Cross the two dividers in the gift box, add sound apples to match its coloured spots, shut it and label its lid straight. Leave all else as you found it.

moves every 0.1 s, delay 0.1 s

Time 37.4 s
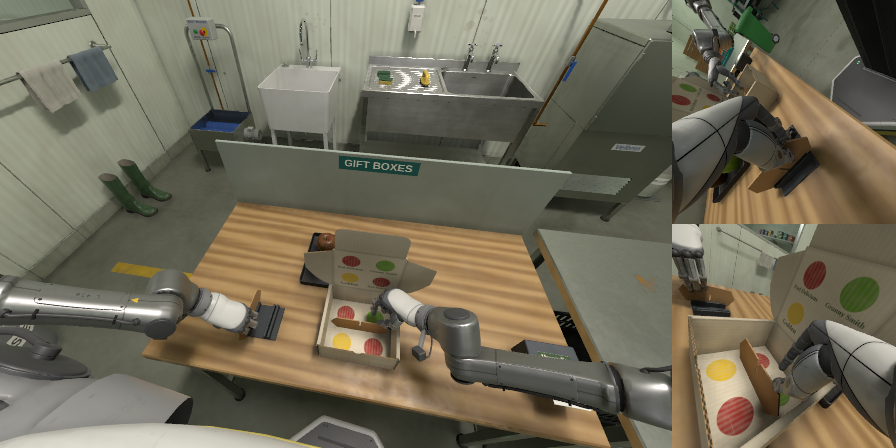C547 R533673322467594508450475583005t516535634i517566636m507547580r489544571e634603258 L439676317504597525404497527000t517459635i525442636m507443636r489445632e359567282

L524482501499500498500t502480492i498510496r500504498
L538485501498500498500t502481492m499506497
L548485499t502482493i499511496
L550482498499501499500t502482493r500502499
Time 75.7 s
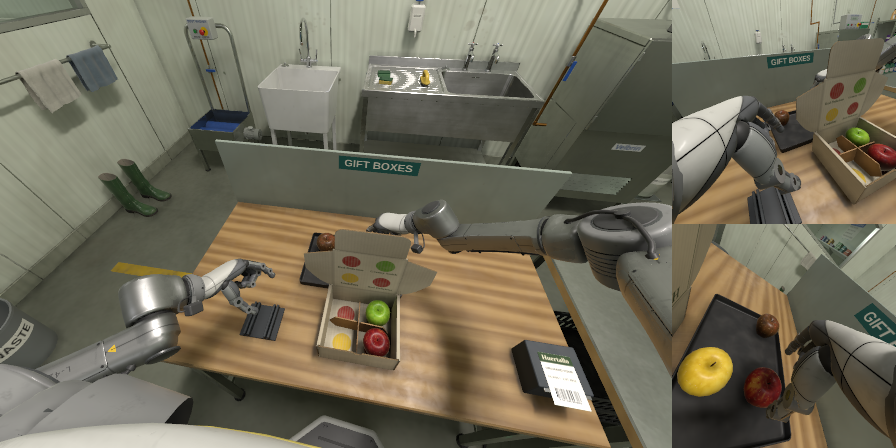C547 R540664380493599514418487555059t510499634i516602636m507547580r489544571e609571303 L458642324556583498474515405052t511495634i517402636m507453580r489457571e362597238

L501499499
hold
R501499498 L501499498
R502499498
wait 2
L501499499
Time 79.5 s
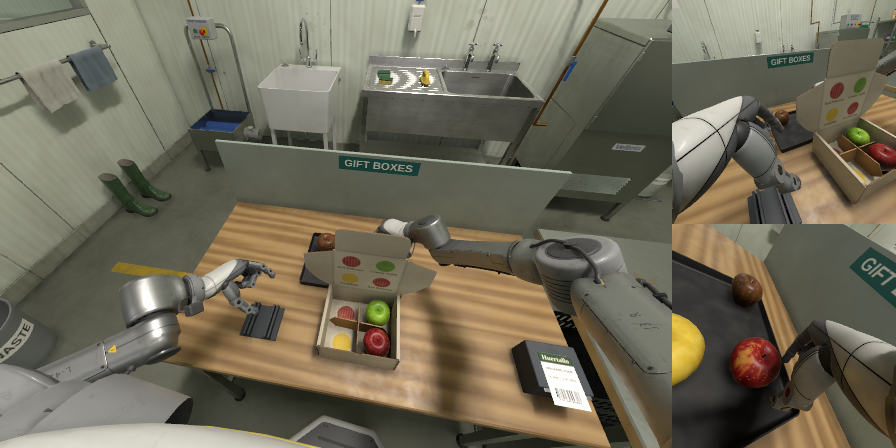C547 R548680391497599515435487575032t513516634i516581635m507547580r489544571e601587301 L459642324556583498474515405052t511495634i517402636m507453580r489457571e362597238

Rt501503500i500496500
Rt501504500i500496500
Rt501504500i500496500
Rt501504500i500496500
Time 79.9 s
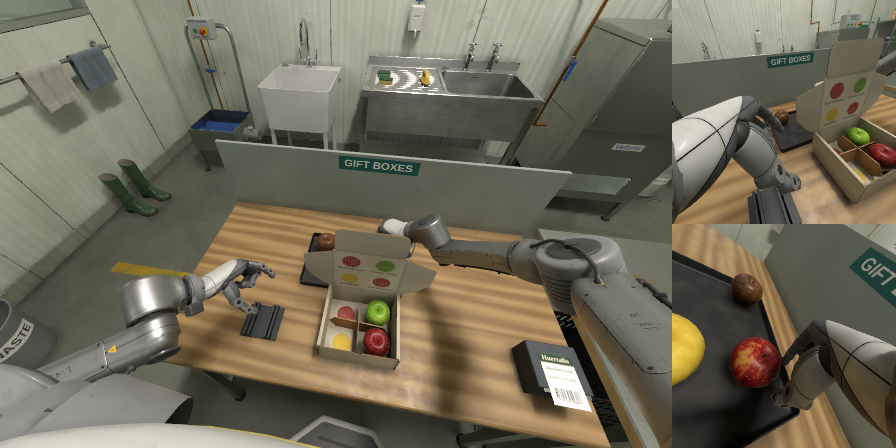C547 R548681391497599514435487575024t514521634i517576635m507547580r489544571e601587301 L459642324556583498474515405052t511495634i517402636m507453580r489457571e362597238

Rt501504500i500496500
Rt501504500i500496500
Rt501504500i500495500
Rt501504500i500495500
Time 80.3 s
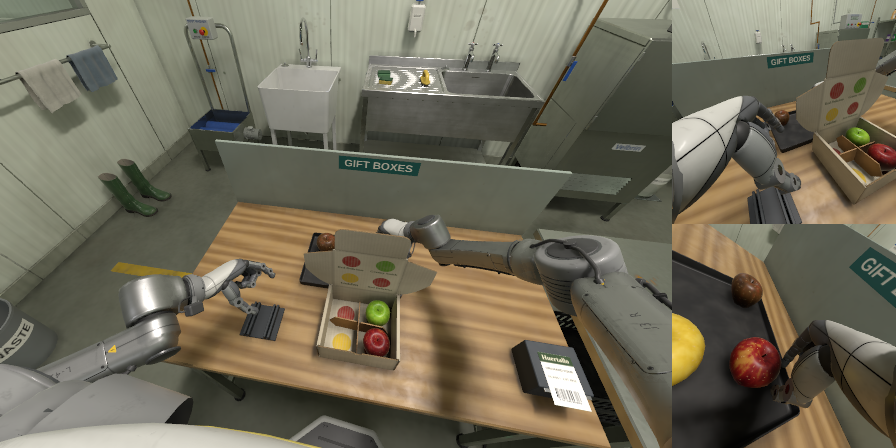C547 R548680391497599515435487575017t514525634i517571635m507547580r489544571e601587301 L459642324556583498474515405052t511495634i517402636m507453580r489457571e362597238

Ri500495500
Rt500503500i500495500
Rt500503500i500495500
Rt500503500i500495500
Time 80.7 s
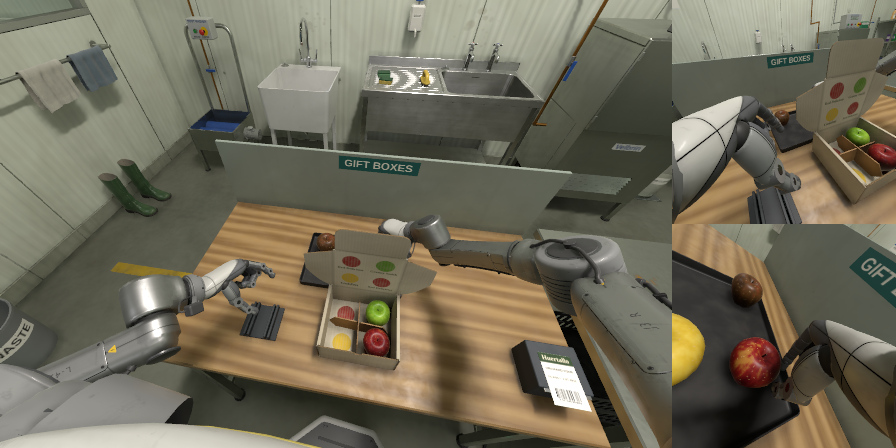C547 R548680391497599515435487575011t515529634i517565636m507547580r489544571e601587301 L459642324556583498474515405052t511495634i517402636m507453580r489457571e362597238

Rt501504500i501495500
Rt501504500i501495500
Rt501504500i501495500
Rt500504501i500495500
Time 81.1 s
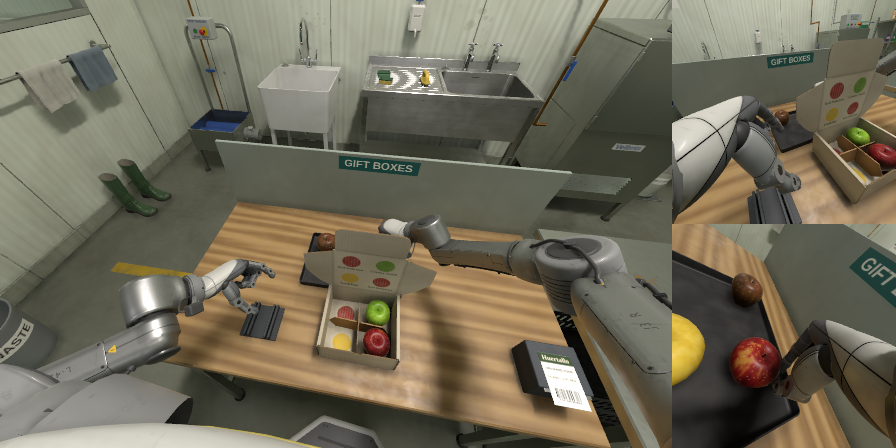C547 R548681391497599515435487575003t516533634i518559636m507547580r489544571e601587301 L459642324556583498474515405052t511495634i517402636m507453580r489457571e362597238

Rt500504501
Rt501504500
Rt501506500
R500491498t501506500
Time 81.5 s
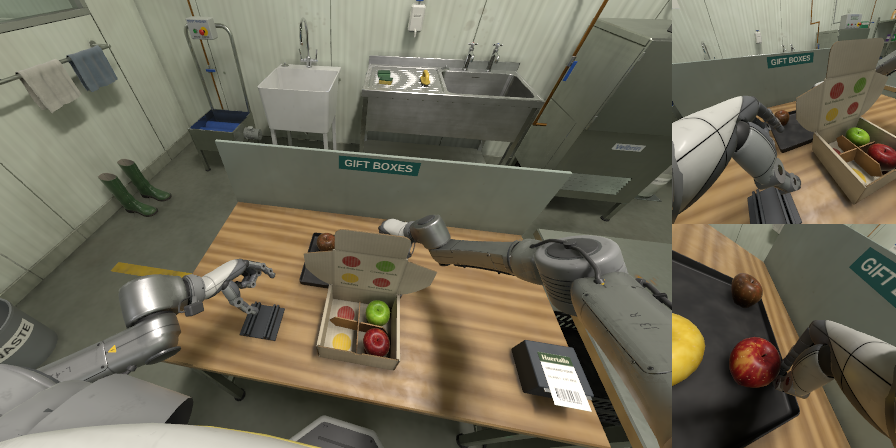C547 R548681391497599515435487575000t516538635i518555636m507547580r489544571e601587301 L459642324556583498474515405052t511495634i517402636m507453580r489457571e362597238

R501481498t501506500
R504471496500499502500t501506500
R508466491500498504500t501505498i501495498
R515461483501497505500t501506498i501494498m500500497r500500497
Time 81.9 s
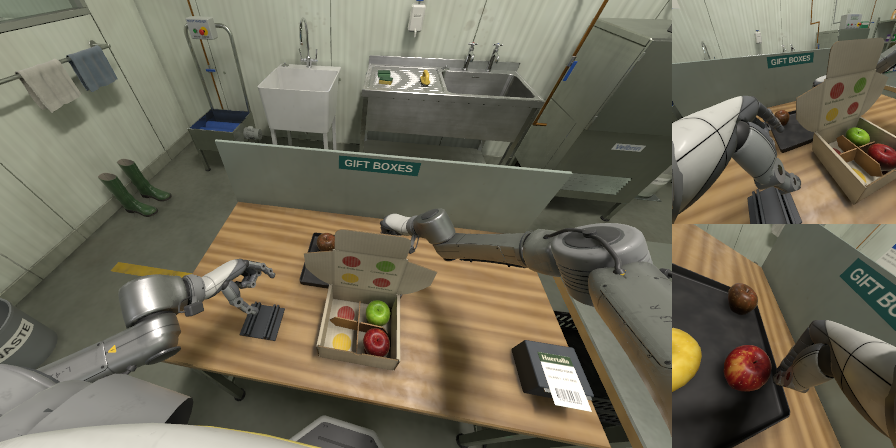C547 R549670389494599515434485574000t517543635i518556636m507547580r489544571e608578301 L459642324556583498474515405052t511495634i517402636m507453580r489457571e363597238

R522459475501497505500
R528459469500497505500m500500496r500500497
R529462465500497505500m500500497r500501498
R530465464500497505500m500500497r500501498
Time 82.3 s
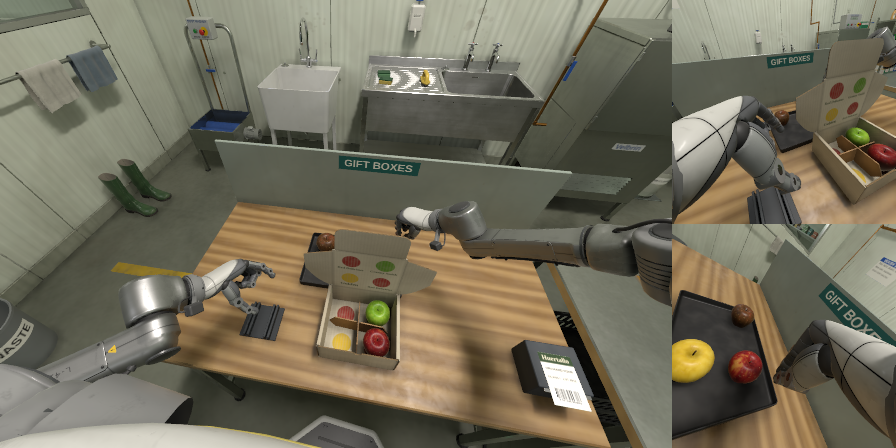C547 R558654378488598516433480571000t517543635i518556636m507547576r489544567e626566292 L458642324556583498474515405052t511495634i517402636m507453580r489457571e362597238

R530468462500497504500t501504498
R530469460500497504500r500500499
R530472457499497504500i501496499
R529474455499498504500
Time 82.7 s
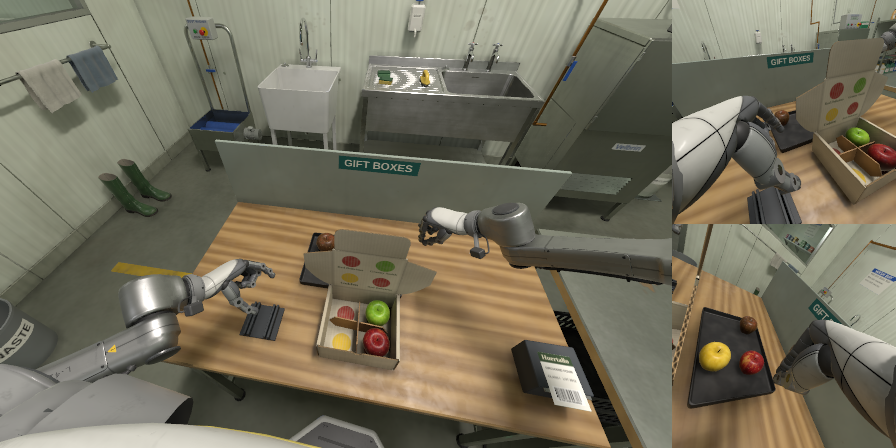C547 R570641362482597516431476568000t517543634i518555636m507547574r489544566e642558275 L458642324556583498474515405052t511495634i517402636m507453580r489457571e362597238

R527476454500498503500
R525479452500498503500
R522484449499498503500t501504499
R514491445499498503500
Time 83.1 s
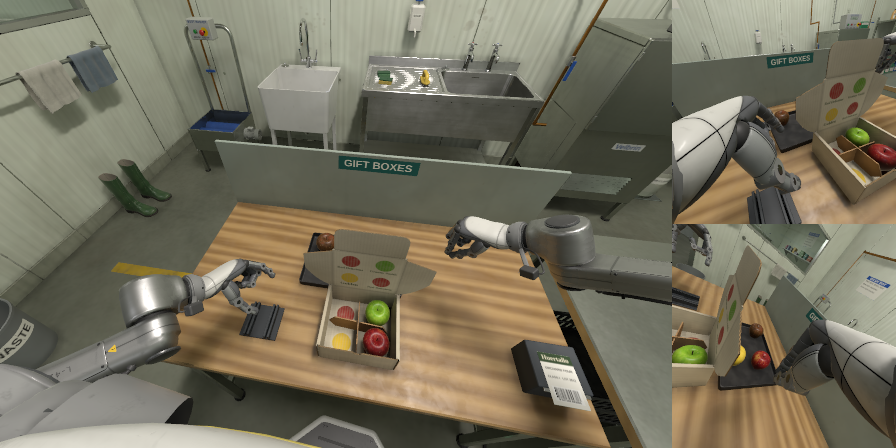C547 R580632343478596516431473567000t517542634i518555636m507547574r489544566e653551256 L458642325556583498474515405052t511495634i517402636m507453580r489457571e362597238

R506499444500498503500
R493509446
R481517451
R468523462499500499500
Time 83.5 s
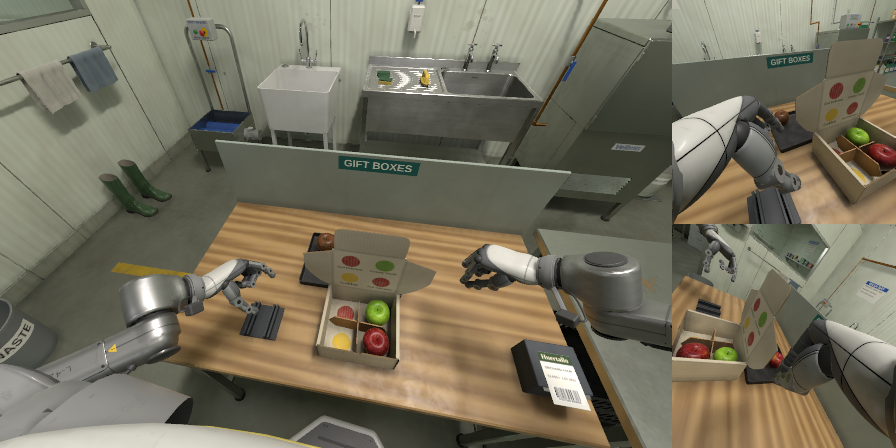C547 R578635322475596516430471566000t517542634i518555636m507547574r489544566e657555239 L458642325556583498474515405052t511495634i517402636m507453580r489457571e362597239

R459526474499501498500
R452524486499502497500
R448522494499502496500e485521546
R445518502499503496500i501497499e478519558
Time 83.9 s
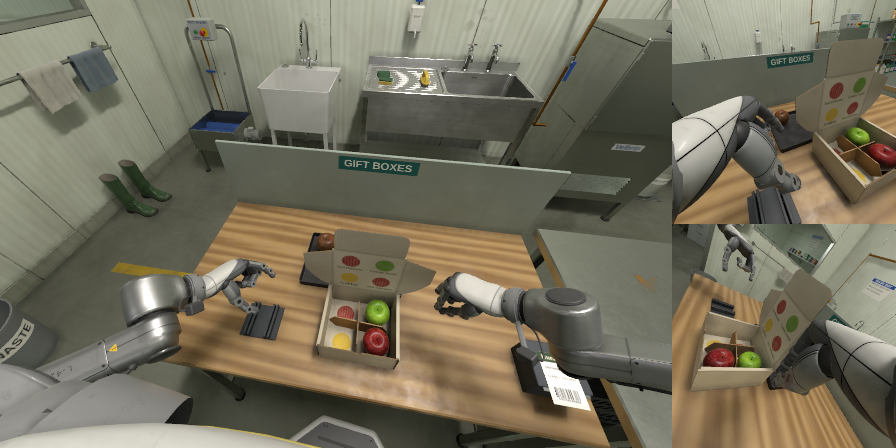C547 R560645315480597516431475568000t517542634i518555636m507547574r489544566e654565249 L458642325556583498474515405052t511495634i517402636m507453580r489457571e362597239

R445515508499503496500
R446513512499503495500t501504498i500498499
R446512514500503494500t501503499i500500499
R446510517500503495500m500500501r500500501e454518557
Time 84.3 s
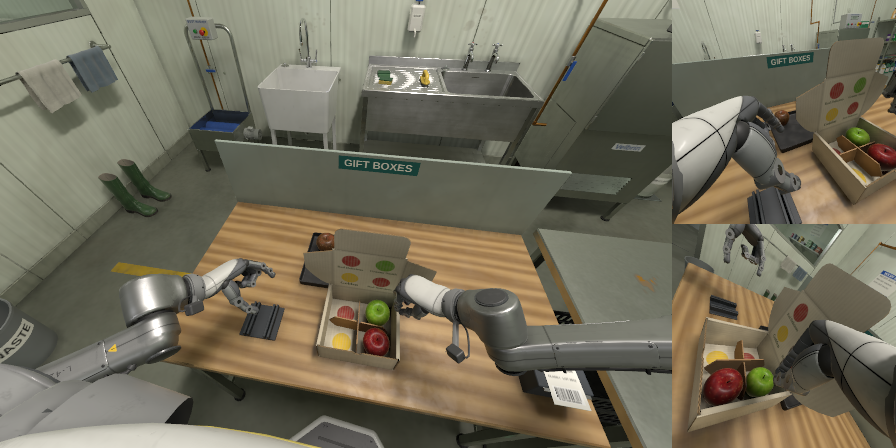C547 R537651319487598515432480571000t517541634i519553635m507547574r489544566e640574274 L458642325556583498474515405052t511495634i517402636m507453580r489457571e362597238

R448509518500503495500e450514553
R450508519500503495500e450511547
R454507518500503495500e451510539
R463505514500502497500t501504498e460506529
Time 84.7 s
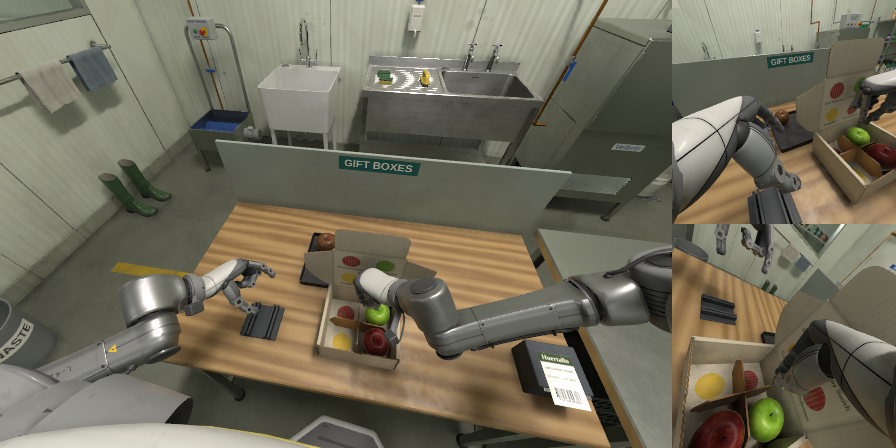C547 R517656327495599514434486574000t517540634i519553635m507547575r489544567e619579294 L459642325556583498474515405052t511495634i517402636m507453580r489457571e362597238

R474502510500501498500e471504519
R487501505e484503509
Rt501505499
Rm500500499r500500499
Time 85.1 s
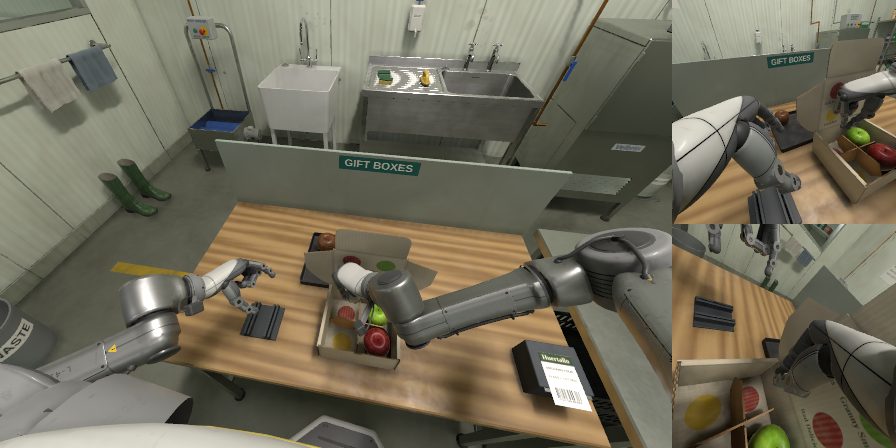C547 R510657330497599514435487575000t517540634i519553635m507547575r489544567e611580299 L459642324556583498474515405052t511495634i517402636m507453580r489457571e363597238

hold
hold
hold
Rt501504498
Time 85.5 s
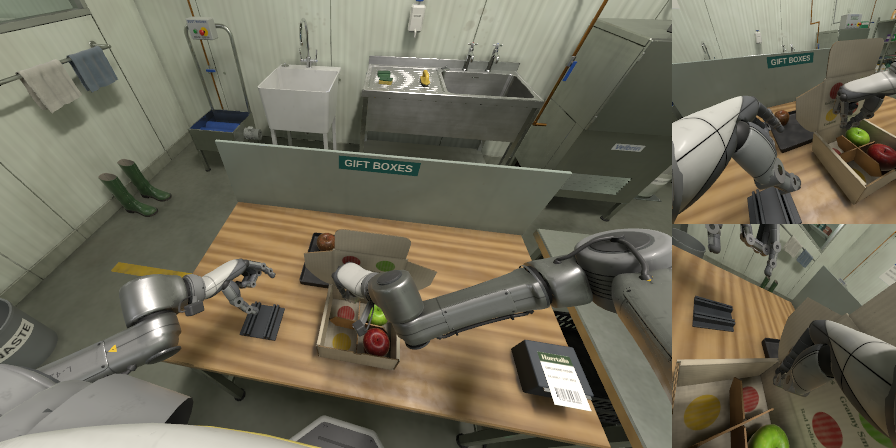C547 R510657330497599514435487575000t517540634i519553635m507547574r489544566e611580299 L459642325556583498474515405052t511495634i517402636m507453580r489457571e362597238

hold
R501499499
hold
Ri500502500
Ri500502500
R504497497501501500500t500501500i500505501
R512492493t497484502i498523504m500500502r500500502
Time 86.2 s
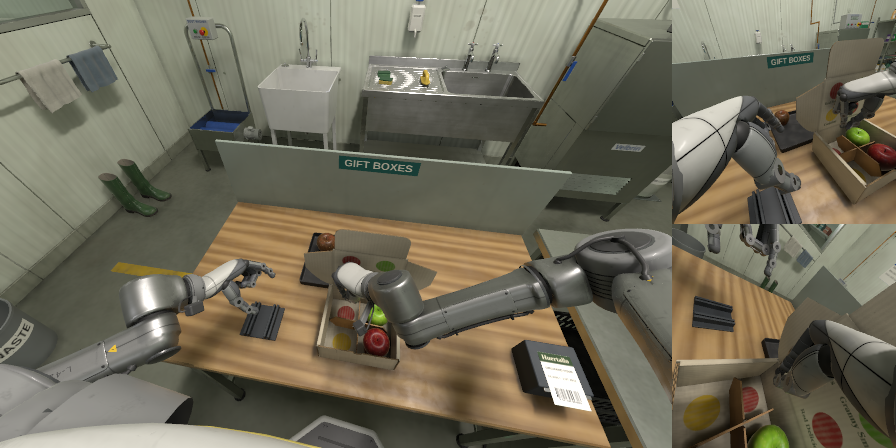C547 R510657330497599514435487575000t517540634i519553635m507547574r489544566e612580298 L459642325556583498474515405052t511495634i517402636m507453580r489457571e362597238

R523486489501502501500t494464501i497544503m500500505r500499505
R534480485501502502500t494459499i498543501m500500506r500499505e532485482
R541476482501503502500t496472498i499531498e540480476
R544473482501503502500t498488498i499517497e542477471
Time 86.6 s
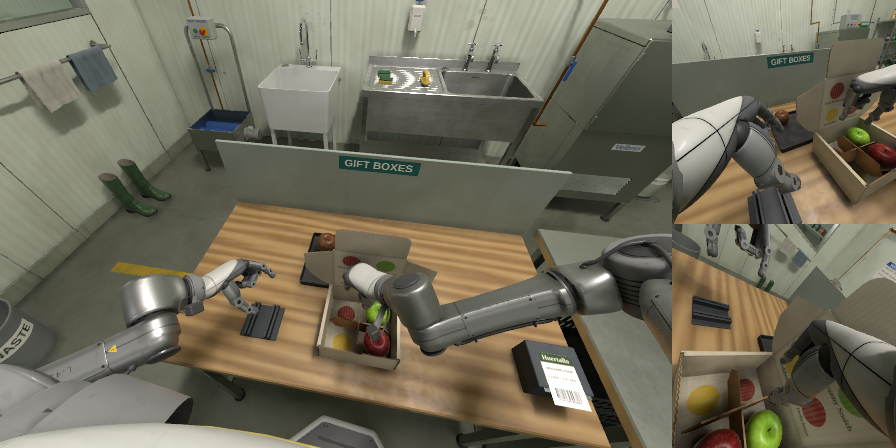C547 R520650326496599516437485576049t511504635i517591639m507547579r489543571e624575291 L459642324556583498474515405052t511495634i517402636m507453580r489457571e363597238

R546472484501503502500t500498499e542474466
R547471488501503502500i500507498e541468463
R547470493500503502500t500501500i500505498e538465460
R547470501500503501500i500504498e533461461
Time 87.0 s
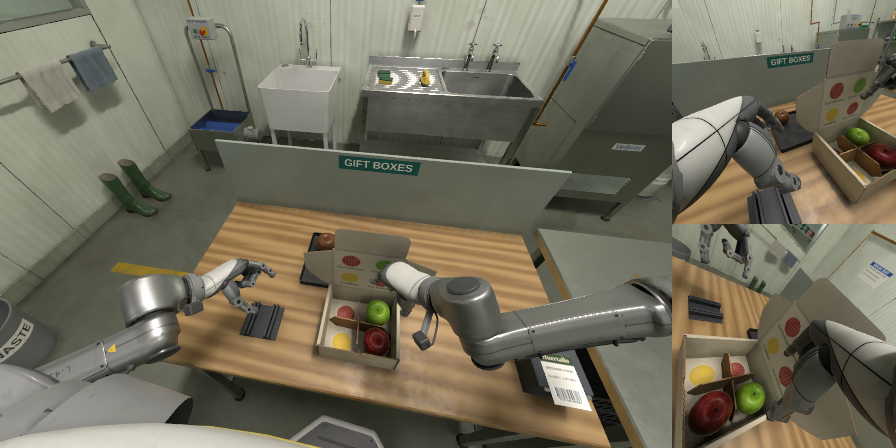C547 R536640321494598518441482578059t510498633i516599638m507547580r489543571e637566280 L458642325556583498474515405052t511495634i517402636m507453580r489457571e362597238

R545471510500502501500i500504498
R542473521i500504498
R536479531t500501501i500504498
R527489542500499499500t500501500i500504497
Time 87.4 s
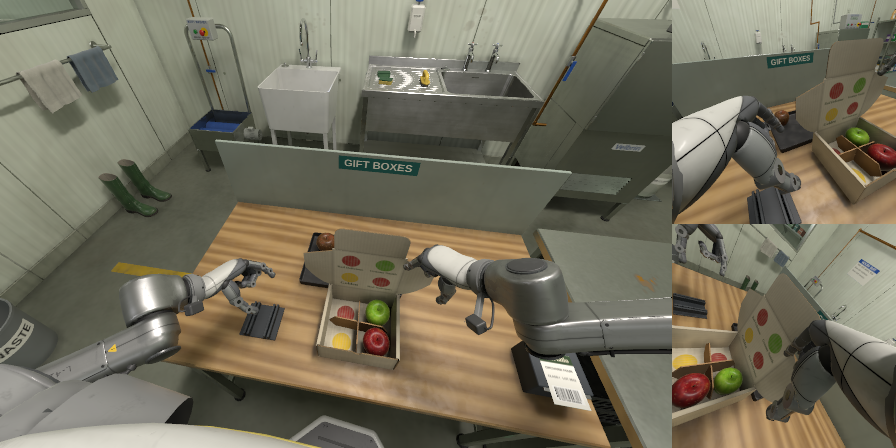C547 R557627327492598518443480580058t510499634i517599638m507547580r489543571e649547264 L458642325556583498474515405052t511495634i517402636m507453580r489457571e362597239

R515501548500497499500i500504498e490488519
R502514549500494499500e484500531
R492524546500493498500e477512538
R485530542500492498500e473518541
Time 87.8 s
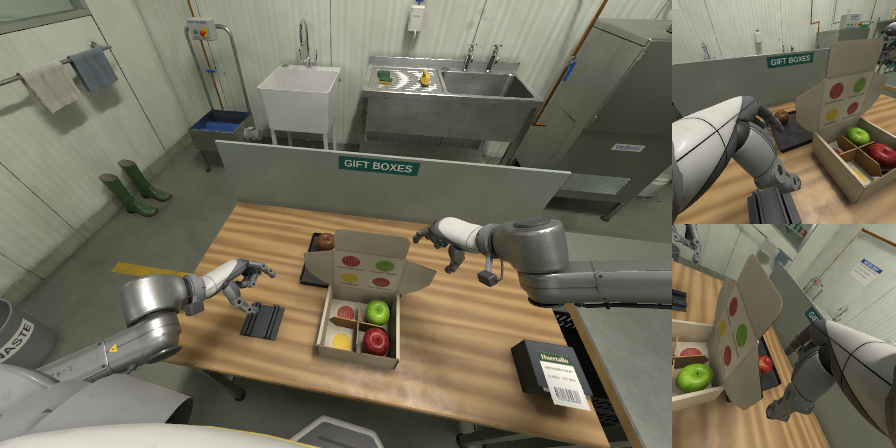C547 R562630347492598517438482576059t510500634i517602636m507547580r489543571e643546275 L458642325556583498474515405052t511495634i517402636m507453580r489457571e362598239

R480533538500492498500
R478535535500491498500
R477536533500491498500
R476537533500491499500
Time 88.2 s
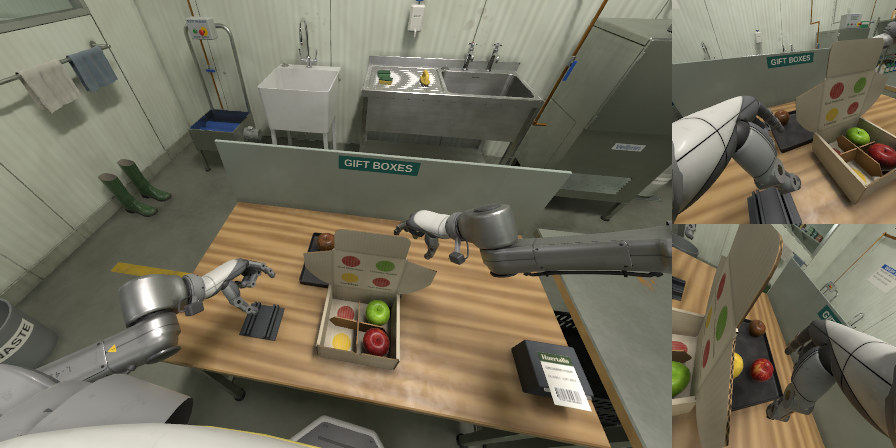C547 R554643363493599515429485568059t510500634i517602636m507547580r489543571e630554290 L458642324556583498474515405052t511495634i517402636m507453580r489457571e362597238

R476537531500492499500
R477536528500492498500
R480530523501493498500
R484522517501495499500
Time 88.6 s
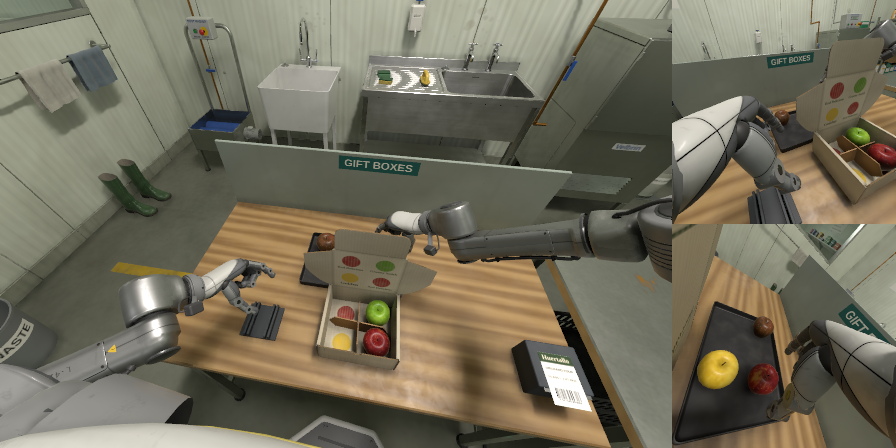C547 R544658376493599513420487559059t510500634i517602636m507547580r489543571e614564301 L458642324556583498474515405052t511495634i517402636m507453580r489457571e362597238

R490514510501497499500
R496506504
R500502500500500500500
hold
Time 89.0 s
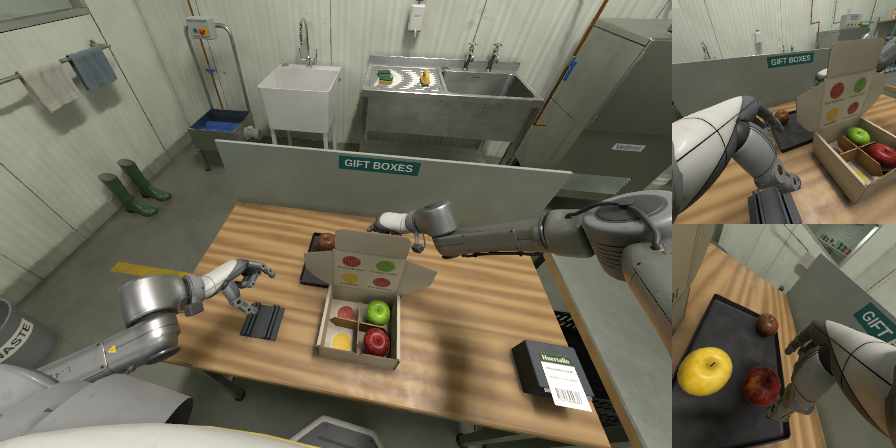C547 R541663380494599514418487556059t510500634i517602636m507547580r489543571e609567304 L459642324556583498474515405052t511495634i517402636m507453580r489457571e362597238

hold
R498510499
R497521500
R497528501
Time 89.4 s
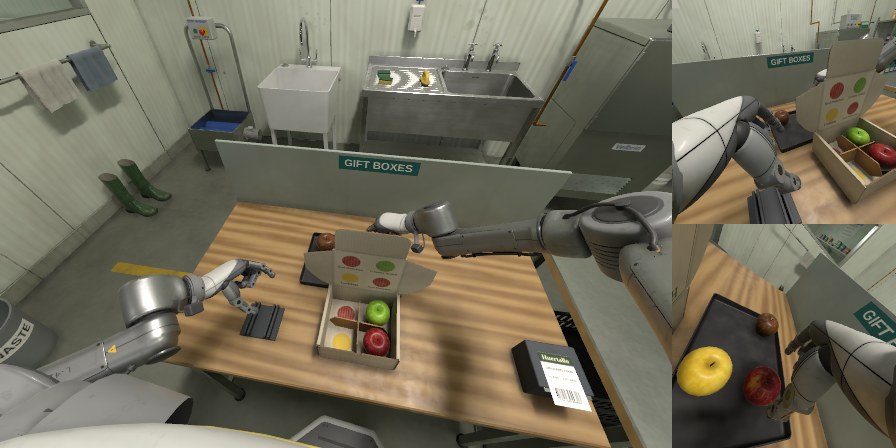C547 R541665381494599513418487556059t510500634i517602636m507547580r489543571e608569304 L459642324556583498474515405052t511495634i517402636m507453580r489457571e362597238

R498528503
R499527502
R499522501
R500512500501500500500
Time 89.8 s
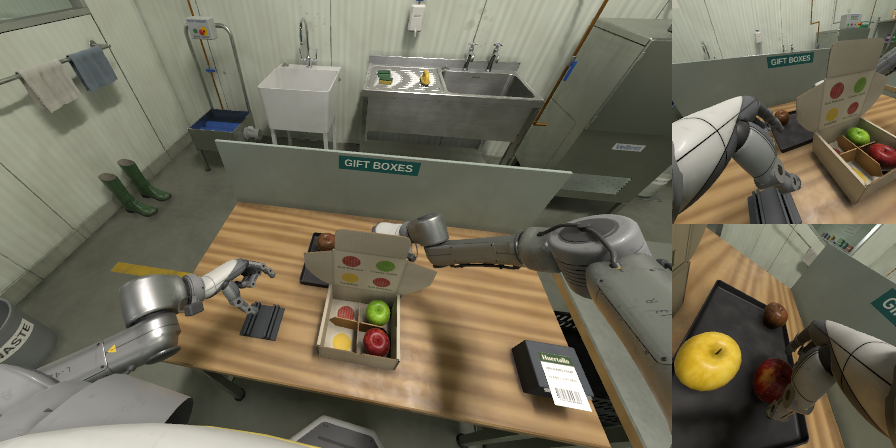C547 R539678382493599513418487556059t510500634i517602636m507547580r489543571e601582303 L459642324556583498474515405052t511495634i517402636m507453580r489457571e362597238

R500503500
hold
hold
R501499498t501503500
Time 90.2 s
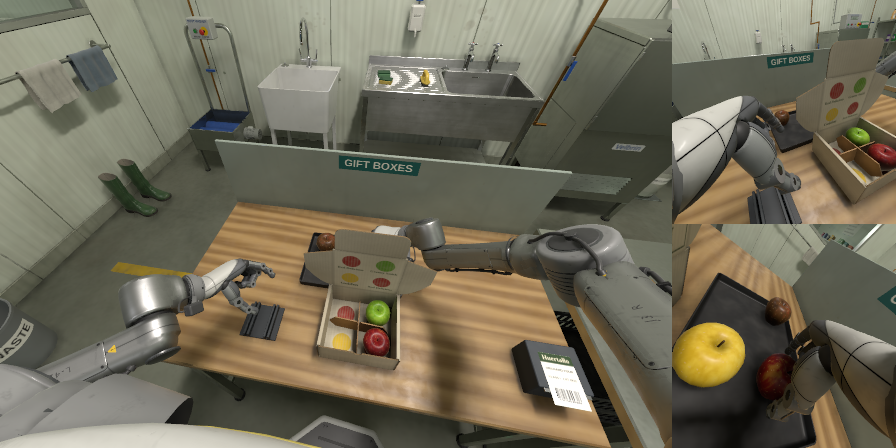C547 R539680382493599513418487556059t510500634i517602636m507547580r489543571e601583303 L459642324556583498474515405052t511495634i517402636m507453580r489457571e362597238

Rt501506500i500496499
Rt501506500
Rt501506501i500496500
Rt501506500i500495500
Rt500501500i500493500
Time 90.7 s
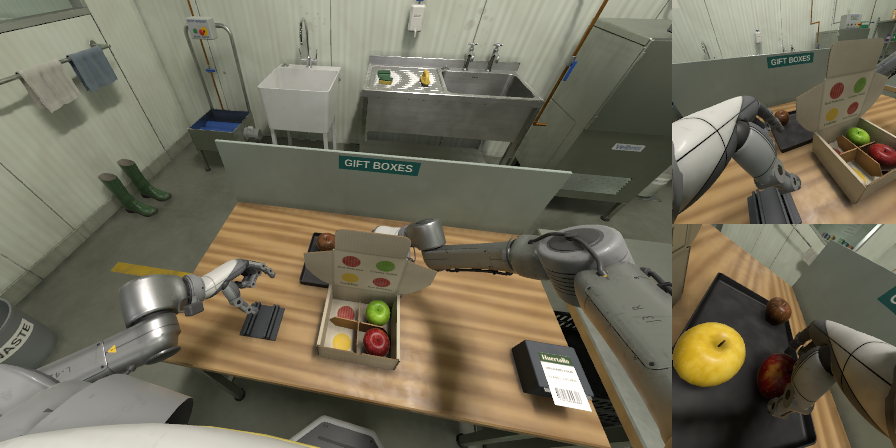C547 R539681382494599514418487556050t511506634i517598635m507547580r489543571e601583303 L459642324556583498474515405052t511495634i517402636m507453580r489457571e362597238

Rt500499500
Rt500501500i500499500
Rt500507500i500494500m500500499
Rt501513500i501489500m500500496r500500497
R501497499t501516499i501485499
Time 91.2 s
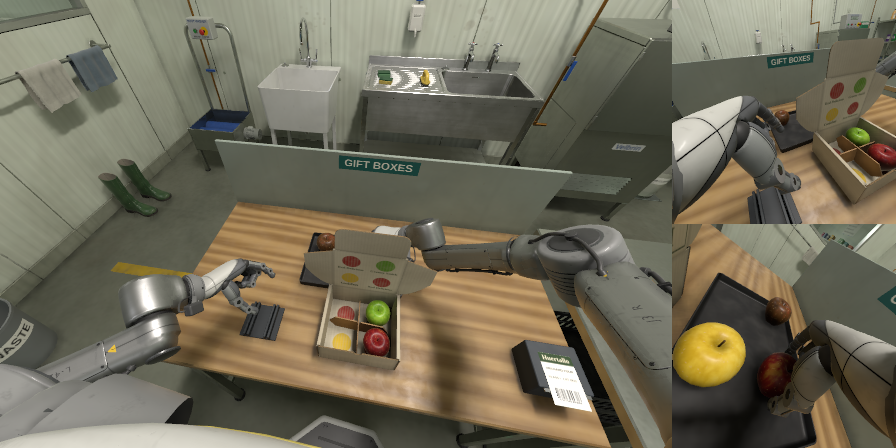C547 R539681382494599513418487556045t512508634i517592635m507547580r489543571e601583303 L459642324556583498474515405052t511495634i517402636m507453580r489457571e362597238

R500490499t501515499m500500497r500500497
R501480499t501516499i501485499m500500497r500500497
R503470497499499502500t500515499i500485499m500500497r500500497
R508463494499499504500t500515499m500500497r500500497
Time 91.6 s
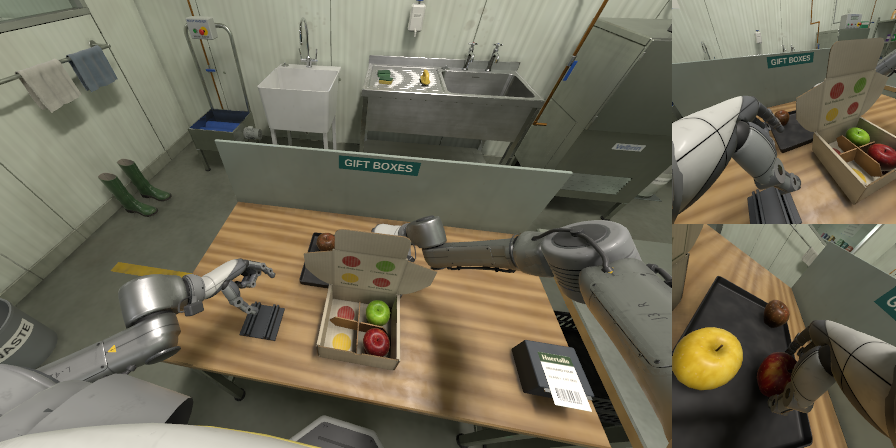C547 R539677382493599513418487556043t512510634i517591635m507547576r489544567e602580303 L459642324556583498474515405052t511495634i517402636m507453580r489457571e362597238

R517460487498498505500t500515499m500500497r500501497
R527460480497498506500t500515499m500500497r500501497
R535465473497498506500t500515499m500500497r500501497
R539472469497498506500t500515499m500500497r500501498
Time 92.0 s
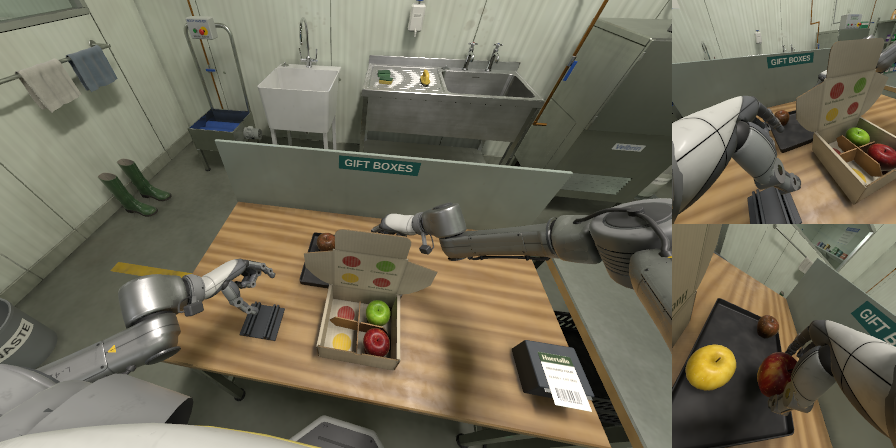C547 R547660376486598510418483554043t512510634i516591635m507548571r489544563e619564298 L459642324556583498474515405052t511495634i517402636m507453580r489457571e362597238

R541478465497498506500t500515499m500501497r500501498
R541482463497498506500t500515499r500502499
R541485462498499505500t500515499
R541487461498499504500t500515499
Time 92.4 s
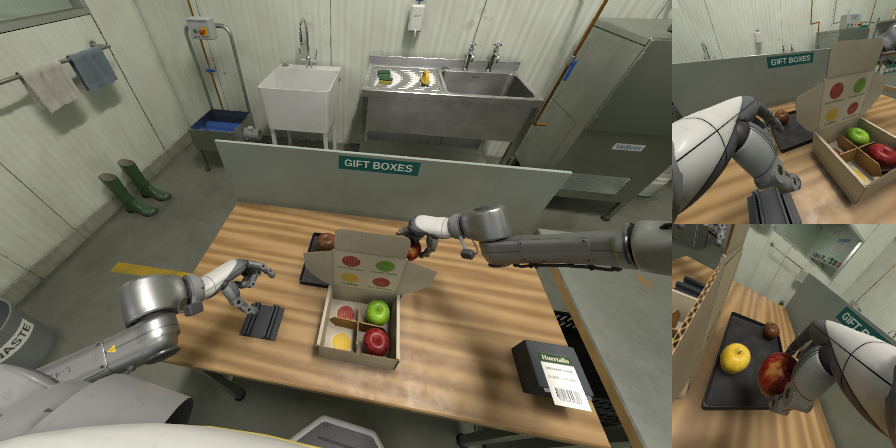C547 R563651362478597507418478553044t512510634i516591635m507548568r489546560e635558285 L458642324556583498474515405052t511495634i517402636m507453580r489457571e362597238

R539489458497499504500t500515499
R537490455497499504500t500515499
R532490453498499504500t500515499
R527491450498499503500t500515499i502485499
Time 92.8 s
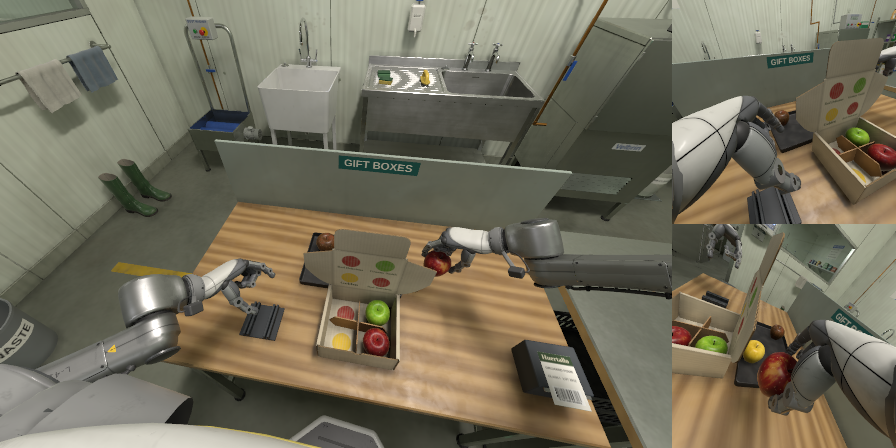C547 R578646345473596505419475553044t512510634i516591635m507548568r489547560e647553268 L458642324556583498474515405052t511495634i517402636m507453580r489457571e362597238

R518491447498499503500t500515499
R507491446t499515499
R490493448499501501500t499515499
R474495454499503499500t499515499
